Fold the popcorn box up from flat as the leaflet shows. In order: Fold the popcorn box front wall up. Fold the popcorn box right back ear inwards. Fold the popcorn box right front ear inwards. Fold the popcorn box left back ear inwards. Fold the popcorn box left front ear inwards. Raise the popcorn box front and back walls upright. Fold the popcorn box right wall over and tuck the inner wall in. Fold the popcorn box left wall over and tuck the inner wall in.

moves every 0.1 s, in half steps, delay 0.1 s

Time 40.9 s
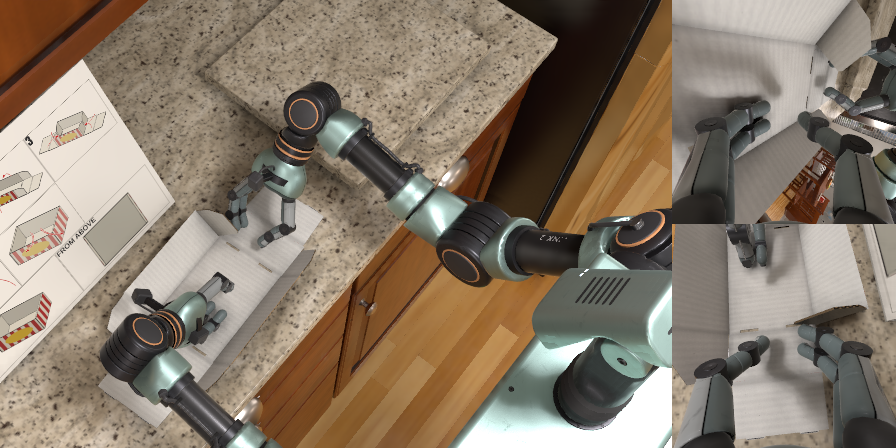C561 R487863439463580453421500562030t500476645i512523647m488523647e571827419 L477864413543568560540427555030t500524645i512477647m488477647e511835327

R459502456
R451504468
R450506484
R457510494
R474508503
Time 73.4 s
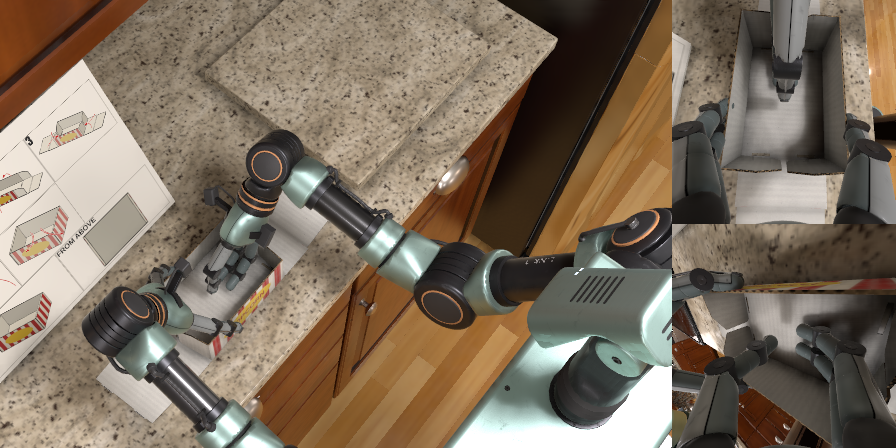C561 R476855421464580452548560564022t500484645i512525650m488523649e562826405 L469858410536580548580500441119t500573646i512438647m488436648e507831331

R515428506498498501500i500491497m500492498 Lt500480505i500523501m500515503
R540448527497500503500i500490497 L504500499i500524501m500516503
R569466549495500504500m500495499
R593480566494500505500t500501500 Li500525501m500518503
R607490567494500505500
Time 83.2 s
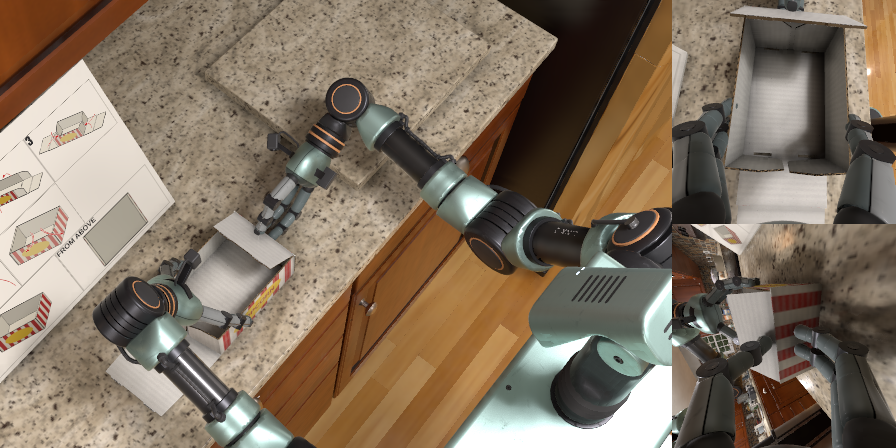C561 R494857442446547430528588537024t500478645i512519646m488519647e583829428 L472858413536581547580499441118t500575644i512441648m488439650e509830334

R508500506
R509500511t500502500
R509502511t500503500
R507500505
Rt500502500
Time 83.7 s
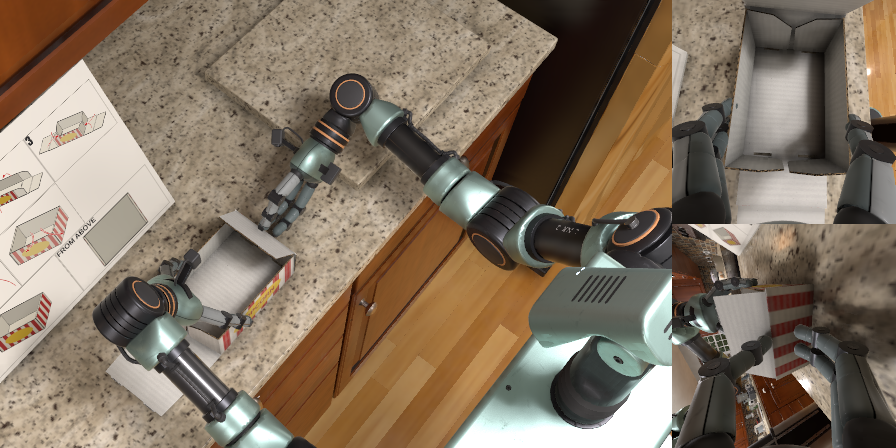C561 R496857444446547430528588537022t500479646i512519646m488519647e584829429 L472858413536581547580499441118t500575644i512441648m488439650e509830334

Rt500502499
R502500499
R500498497
R494492489502500499500t500501500
R488488482505500496500
R488490482508500494500
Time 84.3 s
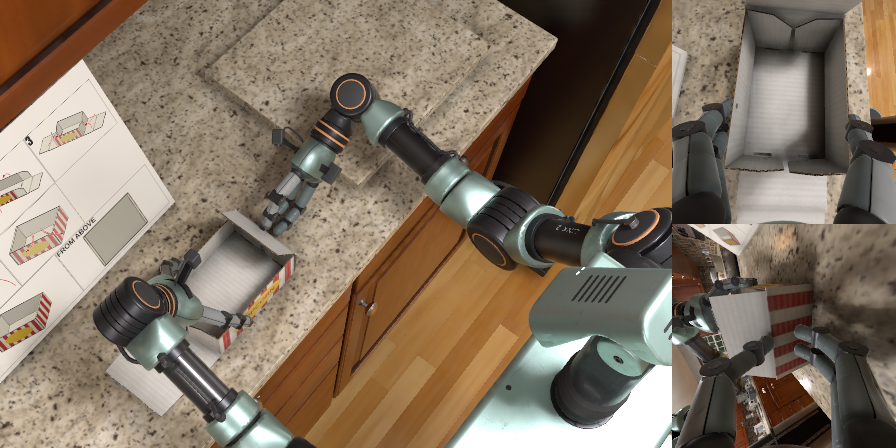C561 R495856443447549431529587539020t500482645i512519646m488519647e583829428 L472858413536581547580499441118t500575644i512441648m488439650e509830334

R491494486509500492500
R494502489514500489500t500498501
R498508494517500486500
R499506496514500491500
R499504496506500495500t500499500
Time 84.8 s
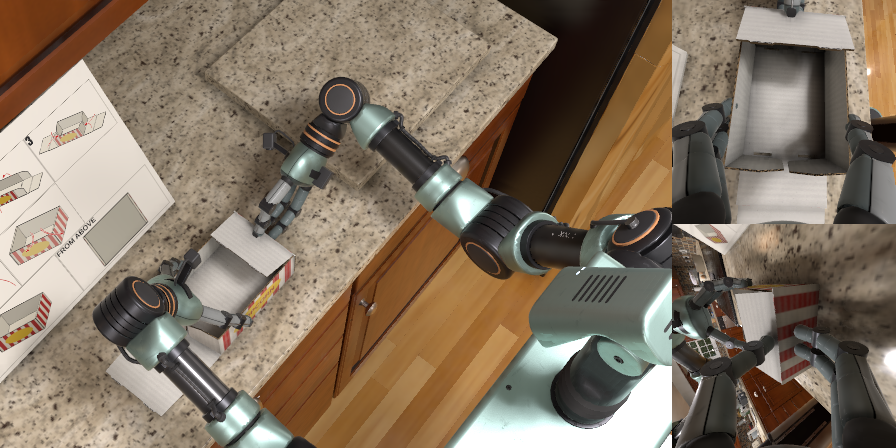C561 R493856441451561437536580548022t500480645i512519646m488519647e581830425 L472858413536581547580499441118t500575644i512441648m488439650e509830334

hold
hold
L503500497t500484505i500518501m500512502
R501506494t500500501 L505500496t500495502i500506501m500504501
Lt500501500i500499500m500499500
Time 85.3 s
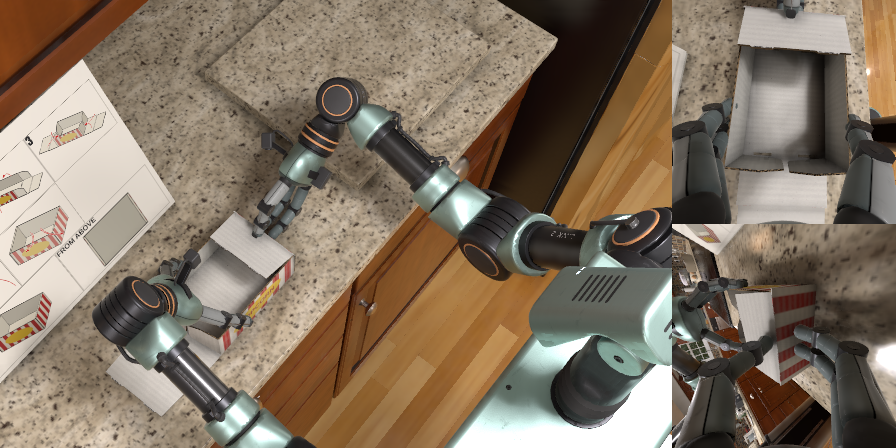C561 R493857441452561437537579549023t500479645i512519646m488519647e581830425 L472858413536581547581499441120t500576644i512440648m488438650e509830334

L505500496t500502500i500498500m500498500
L505500496t500503500i500497500m500497500
L505502496t500503500i500497501m500497500
L505502496t500508495i500481495m500484493
Rt500501500 L503504497t500507495m500481491
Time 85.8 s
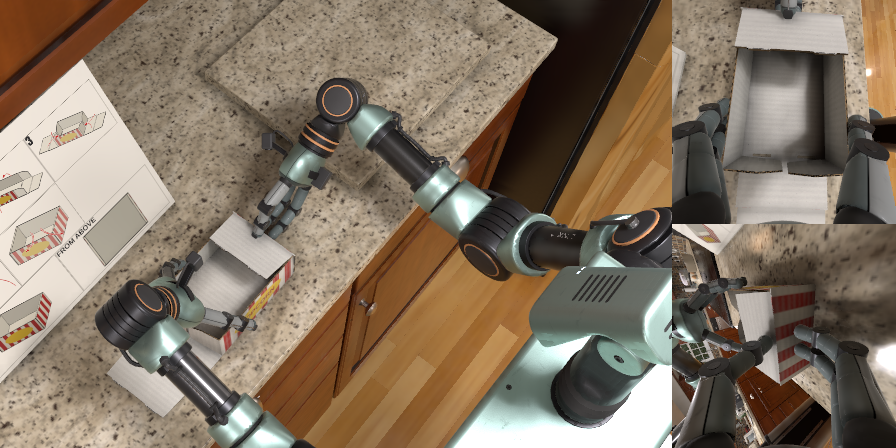C561 R493857441452561437537579549023t500479646i512519646m488519647e581830425 L473858413535580548581500441126t500582643i512432648m488430648e510831333

R499506496t500502500 L502508499t500504496m500481489
L500508497t500498500m500493496
Lm500501501
Rt500503500 Lt500497502m500504503
hold
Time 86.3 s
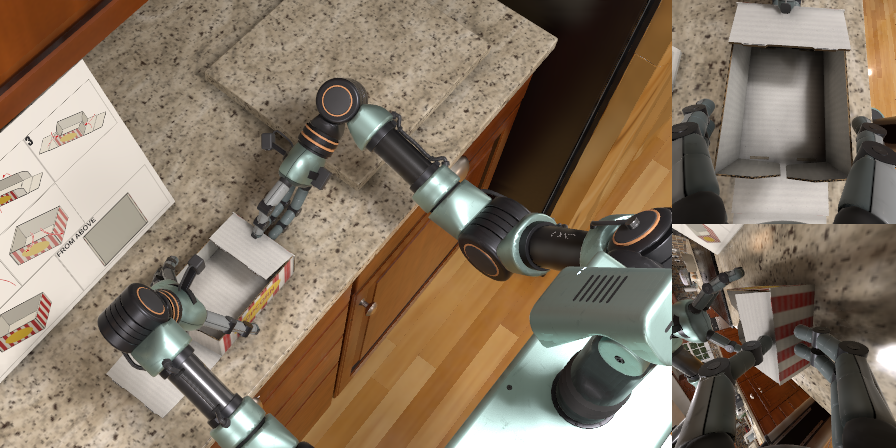C561 R493857441452561437537579549023t500479646i512519646m488519647e580829425 L473860412535580548580500441126t500583640i512419643m488417641e510832333

hold
Rt500504500
hold
L499500498
Rt500504499
L499498498
L499498498
R502508496
R502508496502500499500
R502506496503500497500 L497496500
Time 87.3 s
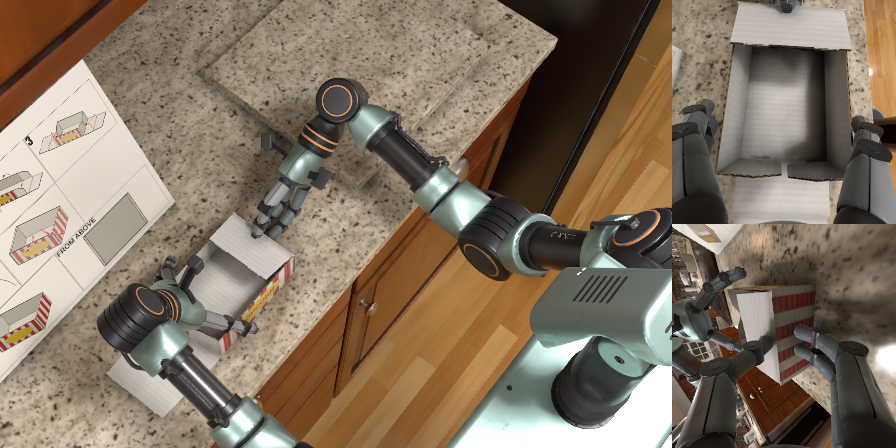C561 R493857441452561437537579549022t500479646i512519646m488519647e580830425 L473860412535580548580500441126t500583641i512419643m488418642e510831333

L496494501
R499506496503500495500t500504499
R500506497505500496500
R502508496505500496500
R502510496505500496500
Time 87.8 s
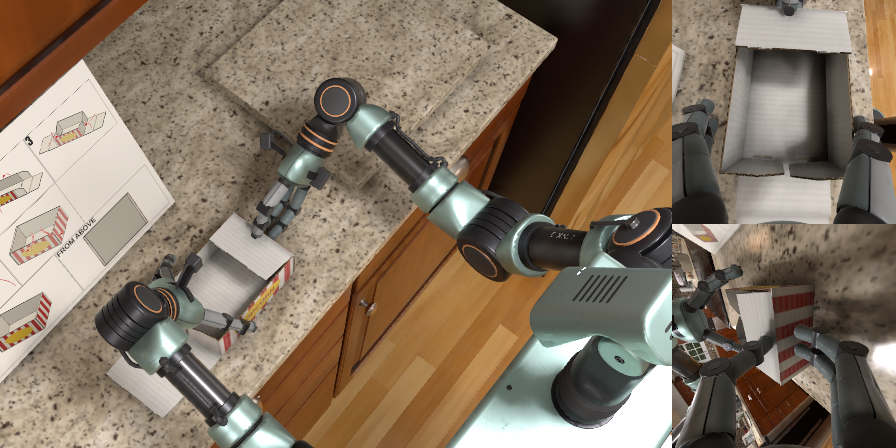C561 R493857441453564439538577551022t500479646i512519646m488519647e580830424 L472860413535580548580500441126t500583641i512419643m488418642e509831333

hold
R499510496502500496500
Rt500505499
hold
R502508496
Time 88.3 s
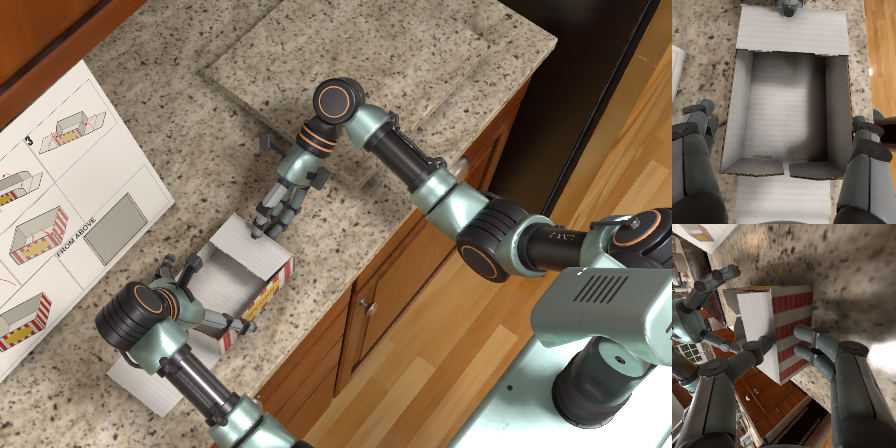C561 R493857441454565440539576552022t500479645i512519646m488519647e579829424 L472860413535580548580500441126t500583641i512419643m488418642e509831333

R502502496498500501500t500505499
R502496496495500504500
hold
hold
R502504499502500499500
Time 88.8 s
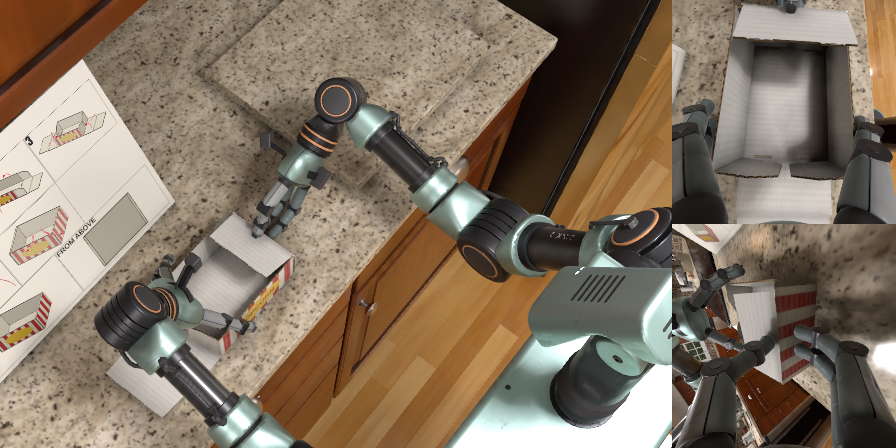C561 R493856441453563438538578550020t500482645i512519646m488519647e580830424 L472860413535580548581500441126t500583641i512419643m488418642e510831333

R500508497503500497500 Lt500499500
R502510499505500496500t500502500
R502510499
R500510497502500496500
hold
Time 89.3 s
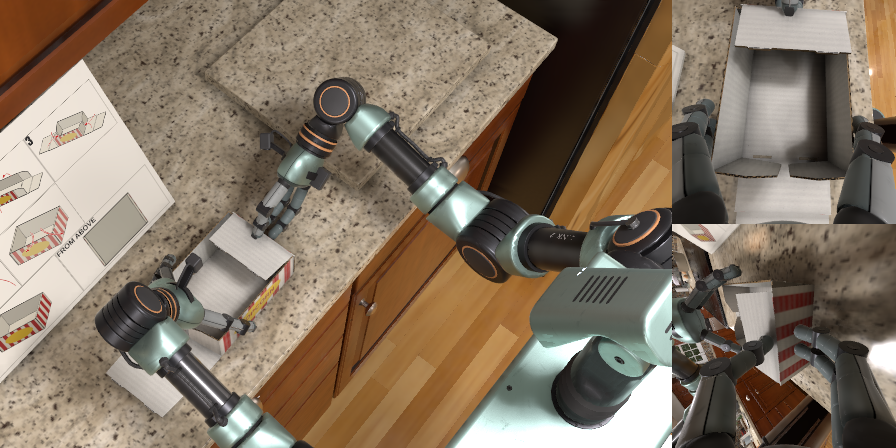C561 R493857441454565440539576552022t500480646i512519646m488519647e579829424 L472859413535580548580500441126t500582641i512419643m488418642e510831333

hold
R502502496498500501500 L502500496
R502498496495500504500 L505502493
R500498497t500503499
hold
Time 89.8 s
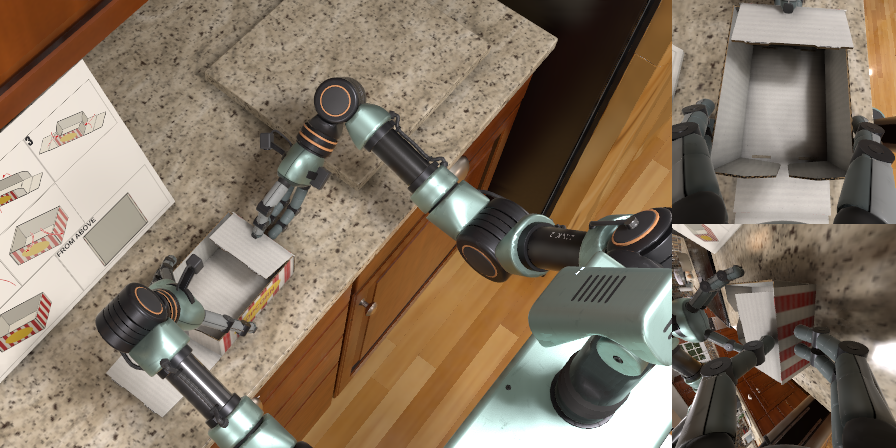C561 R493856441453563438538578550021t500481645i512519646m488519647e580830425 L472860412535580548580500441126t500582641i512419643m488417642e510832333

R503504497502500499500
R502508496503500497500 Lm500502501
R500510497505500496500t500501499
R502510499
R502506499503500497500t500502500 Lm500503501
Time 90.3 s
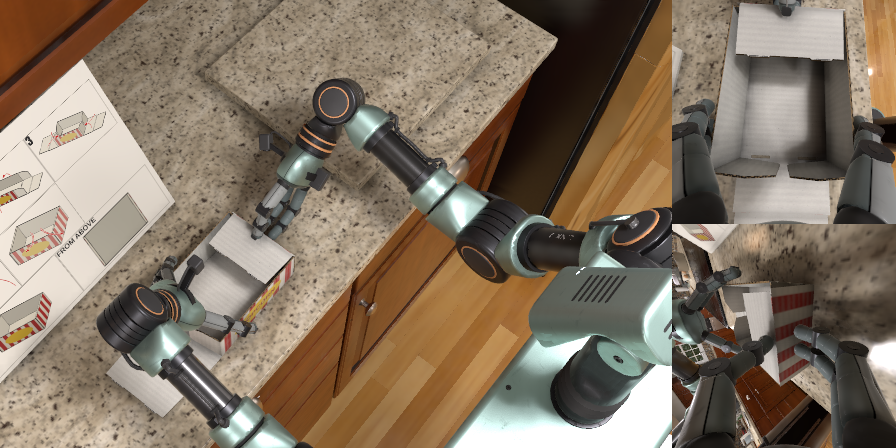C561 R493857441454565439539576552022t500479645i512519646m488519647e580830424 L473860412535580548580500441126t500582641i512419643m488417642e510832333

Rt500503500
hold
hold
hold
Rt500504499 L503502497
R502502496 L503506497
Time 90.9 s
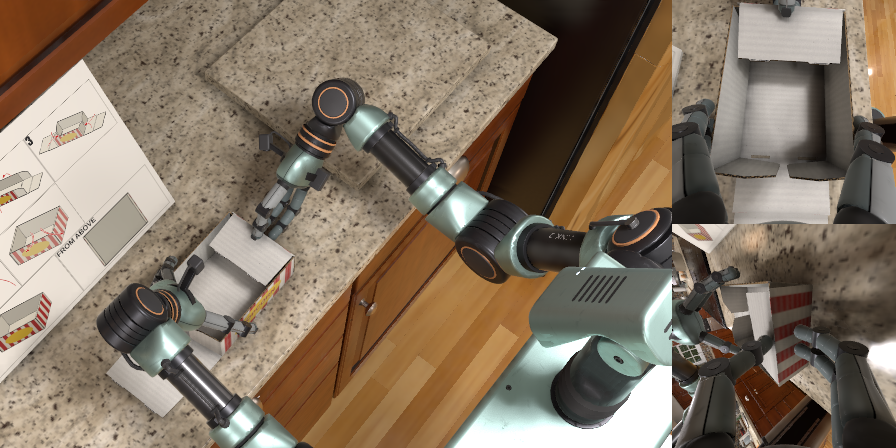C561 R493857441454565440539576552023t500479646i512519646m488519647e579830424 L473860412535580548580501441126t500582641i512419643m488418642e510832333

R502502496503500497500
R500504497506500495500t500504499
R499506496509500492500 Lm500502502
R499506496511500491500t500504500
R499508496509500492500 Lm500503502
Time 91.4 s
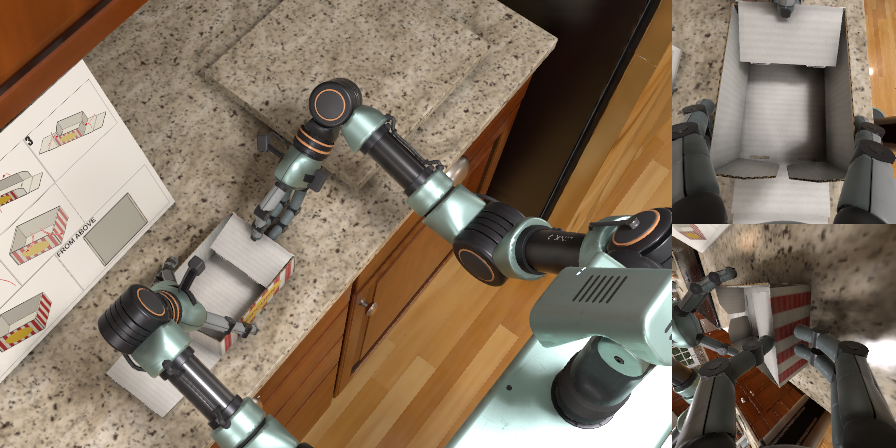C561 R493857441457571444542571557022t500480645i512519646m488519647e578830422 L473860412535580548580501441126t500582641i512419643m488417642e511832333

R499510496
R501510494502502496500 Lt500500501
Lm500504502
Lm500504502
Lm500505502
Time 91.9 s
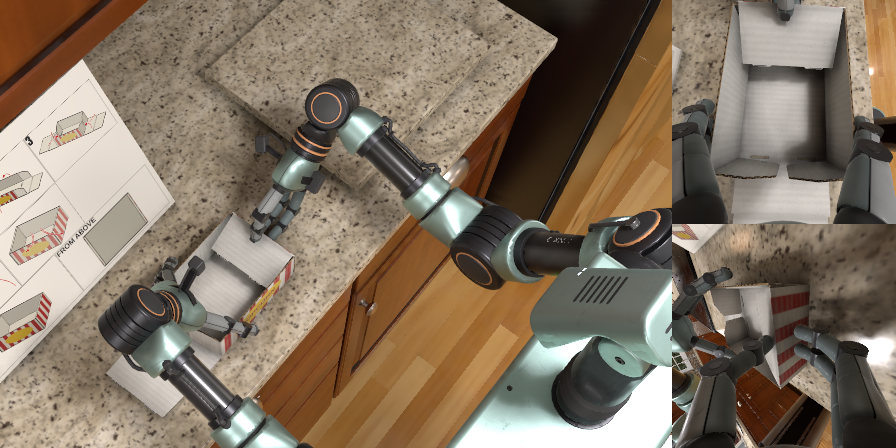C561 R493857440458573446544569558021t500480646i512519646m488519647e577830422 L473860412535580548580501441126t500584641i512419643m488418642e510832333

hold
R496508495505500496500
R492508491509500492500 Lt500498501m500504502
R490514488519500485500
R491520486529500476500t500503499 Lt500497501
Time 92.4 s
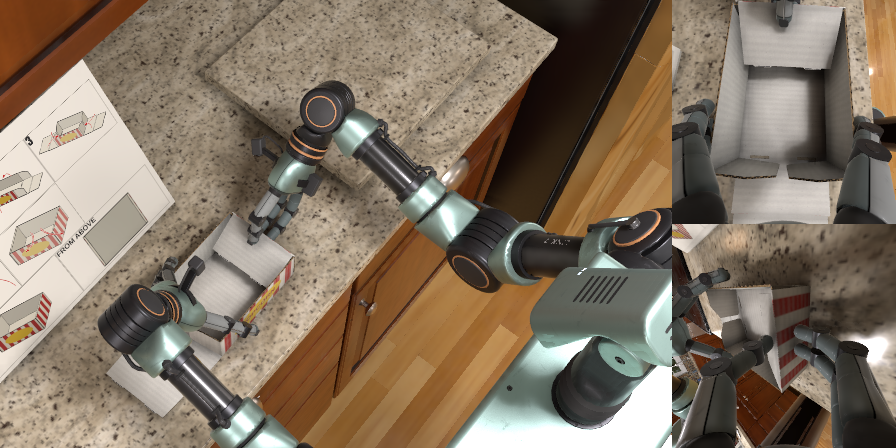C561 R491859439464580453549559564022t500480646i512519646m488519647e574829419 L473860412535580548580501440126t500584641i512419643m488419642e510832333

R494524489537500470500
R495524491540500467500 Lm500503502
R496520493536500471500
R498514494528500477500
R500508497515498487500
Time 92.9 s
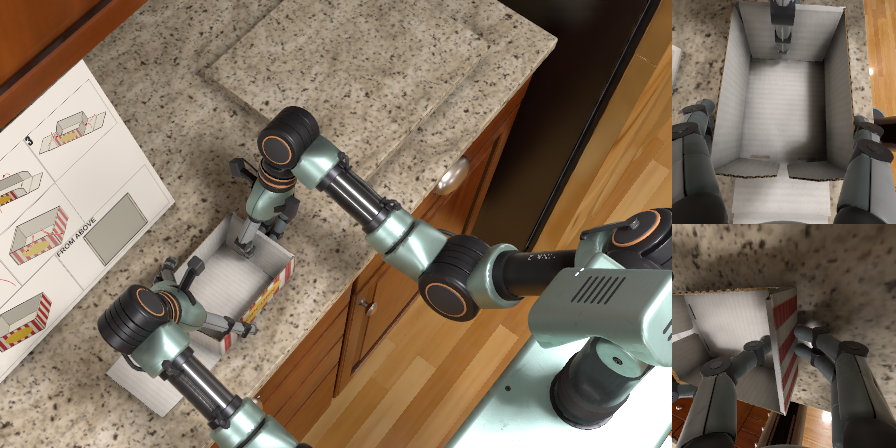C561 R490865437486597480559525577020t500482645i512519646m488519647e563827406 L473860412535580548580501441126t500582641i512419643m488418642e511832333

Rt500501500
R503500500503500500500
Rt500499500
hold
Rt500501500i500496500m500496500
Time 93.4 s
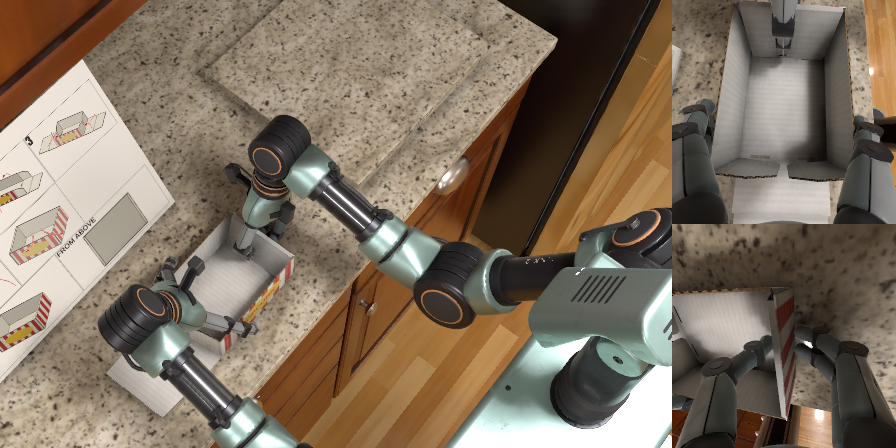C561 R490865438486597481559523578021t500481645i512519646m488519647e563827405 L473860412535580548580501441126t500582641i512419643m488419642e511832333

R503498503498500501500t500501500m500495500
R504498505t500500501i500496500m500495500
R507498505497500500500i500495500m500500499
R505498503497500500500i500495500m500502500
R504498505498500501500t500501499i500495500m500502500 Lt500499500
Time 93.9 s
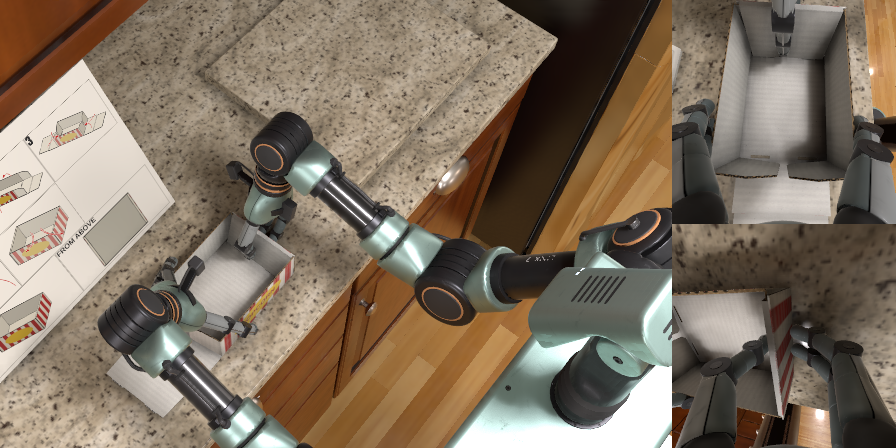C561 R491865439486597480559525577019t500479647i512514647m488516646e563827406 L473860412535580548580501441126t500582641i512419643m488419643e511832333

R505498503i500495500 Lt500500501
Rt500515494i500493497m500492497 Lt500501500
R504500502t500527488i500485492m500483493
R503502500t500535482i500478488m500477490 Lt500499500
R503506500503500497500t500531484i500477488 Lm500502501
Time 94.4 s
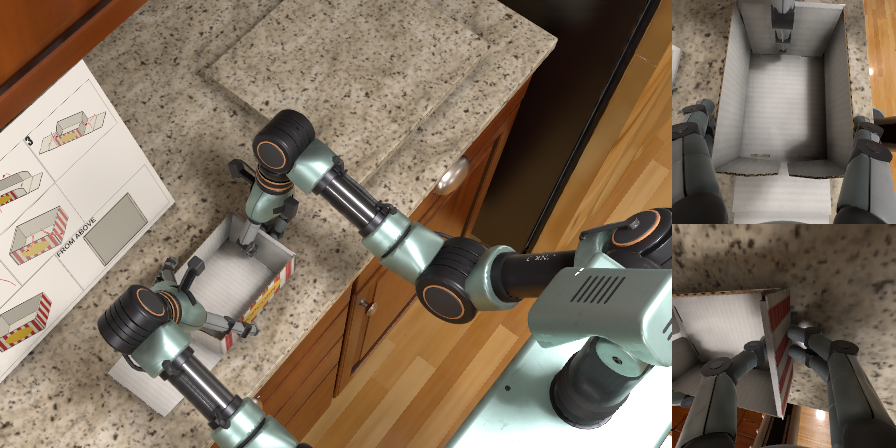C561 R491865439485597479559525577009t500484644i512510646m488511644e564827407 L473861412535580548580500441126t500583641i512419643m488420643e511832333

R502512499506500495500i500477488 Lt500498501
R500514497506498495500t500522488i500479489m500484492
R500514497m500484493 Lm500501500
R502514499i500480490 L500502500
hold
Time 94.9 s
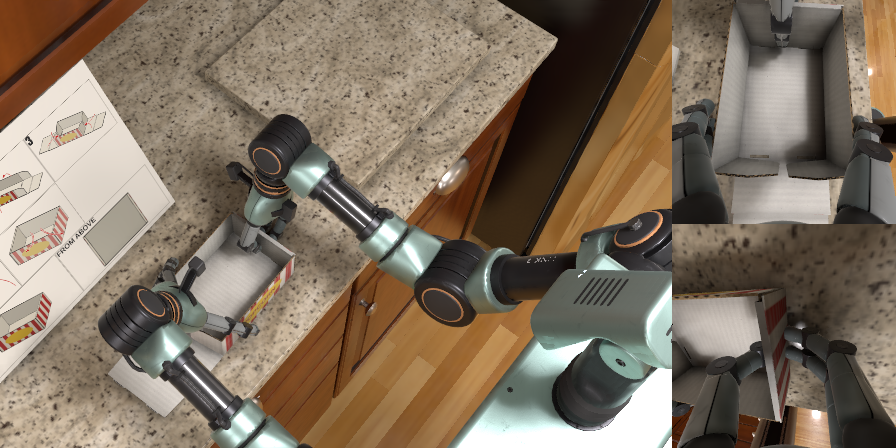C561 R491866440488598483559521578001t500489643i512507644m488507643e563826406 L473861412536580548580500440126t500582641i512419643m488420643e510832333

hold
R500512497t500517491i500485493m500489495 Lt500499500
R500508497t500506498i500495498m500496499
R500502497500500500500t500499500i500501500m500501500 Lm500500501
R502492496500500503500t500498500i500502500m500502500
R503466495496500508500t500497500i500503500m500503500 Lm500500501
R506438495491500515500t500497500i500504500m500504500 Lm500501500
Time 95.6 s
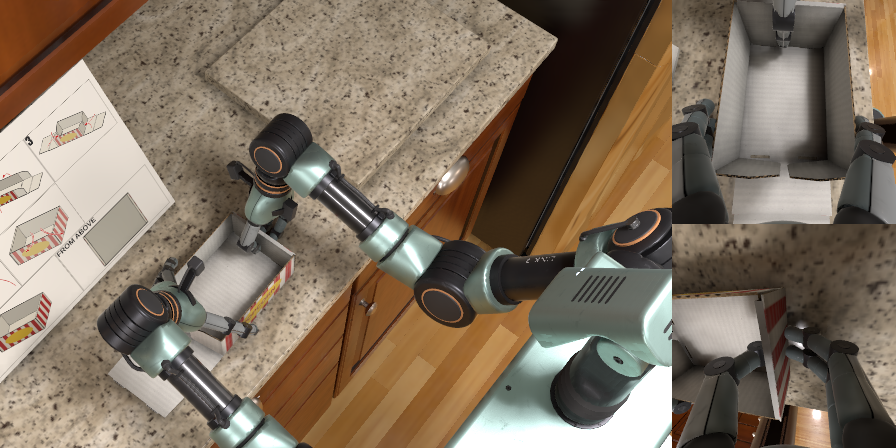C561 R492863439486597482558523578006t500486643i512510644m488510643e563827405 L473861412536580548580500441126t500583641i512419643m488418643e510832333

R509422495488500523500t500486501i500517501m500516502
R508418494483498527500t500486502i500520502m500519503
R499434486479498525500i500515502m500515503 Lt500499501
R487454477478498518500t500494501
R482488478481498505500
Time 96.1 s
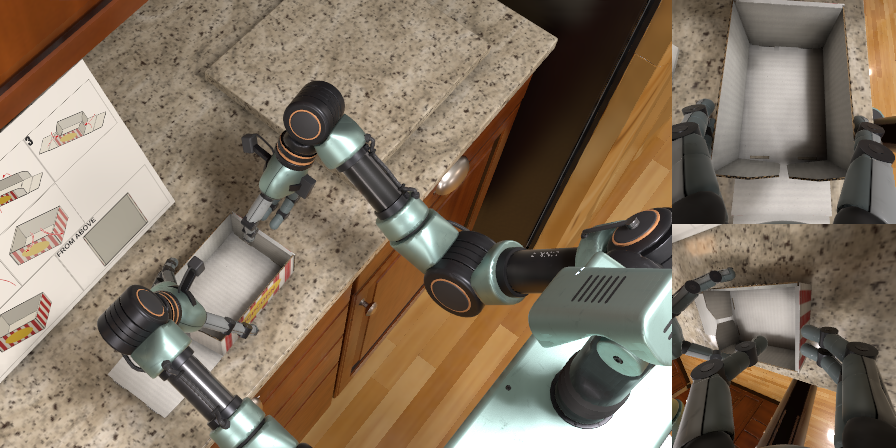C561 R490845435467588466550547573040t500471645i512528646m488528647e567828411 L473861412536580548580500441126t500583641i512419643m488419642e510832332

R486510483487500497500
R492526491493500495500
R499530496499500496500
R502520499500500497500 Lm500500499
R502510499m500503501 Lm500499500
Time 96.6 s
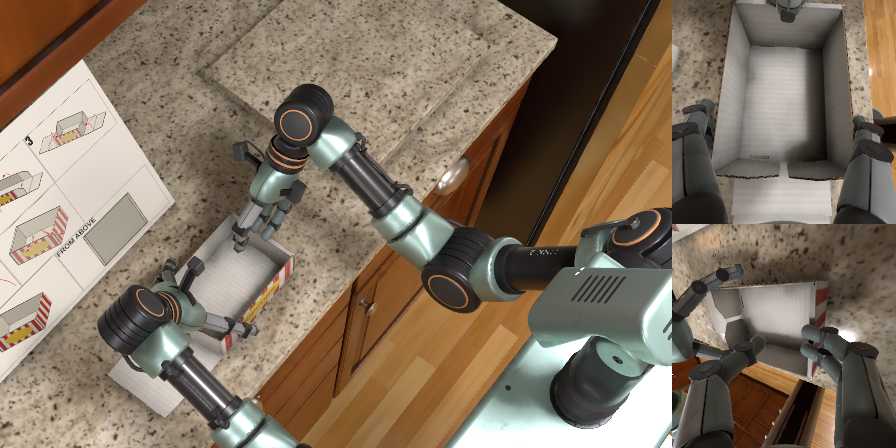C561 R489849434469588463552548571038t500470645i512526646m488525646e566827411 L473861412536580548580500441126t500582641i512419643m488419642e511832332

R500502497i500504501
R502492496500500503500m500505501
R503474497498500507500i500505501m500506501 Lm500501501
R504460499499500508500i500502500
R504468499501500507500i500499500m500501500 Lm500502501
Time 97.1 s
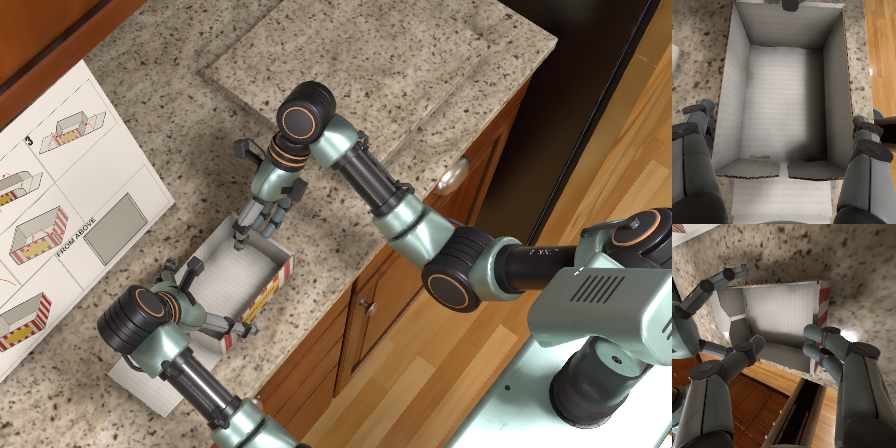C561 R489845434466586462550550570043t500470645i512530647m488531647e566827412 L473861412535580548581500441126t500582641i512419643m488417642e511832332

Ri500499500m500499500
Rm500498500
R500498497 Lm500502500
R502496499500496503500t500495500i500504500m500503500 L502496499
R508494506506480513500t500487500i500512500m500512500 L500482497
R514492514513464525500t500479500i500520500m500521500 L499466496
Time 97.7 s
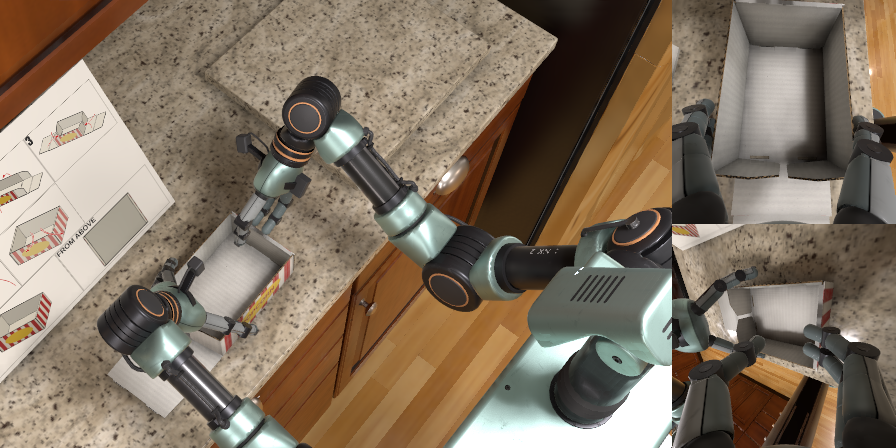C561 R489843434465585462546552572045t500468645i512531647m488531647e567827413 L473860412536580548580500441126t500582641i512419643m488420642e510832333

R515492516516458526500t500474500i500526500m500526500 L499460493m500499500
R513494513516458520500t500472500i500528500m500528500 L498462491t500501500
R508494509518456519500t500476500i500524500m500524500 L494464489
R505496506519458520500t500477496i500526494m500526494 L493466488
R505496503519460520500t500484495i500518494m500518494 L492468481499494496500
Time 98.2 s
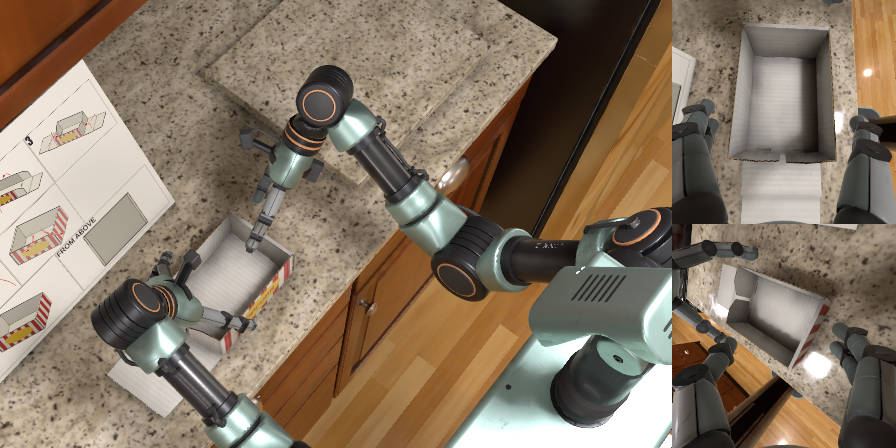C561 R492842438462583460499543590126t500427645i512571647m488572647e570828417 L471850410535580548581500441126t500583642i512419643m488419642e508830333

R506498501518460519500t500491496 L490468475495488491500
R502498496518460519500t500494497 L491470466491480486500
R496500493518458519500t500496498 L488470460489472483500
R493504488516454520500 L489474455488466479500
R490506485516452520500 L488478453487464477500
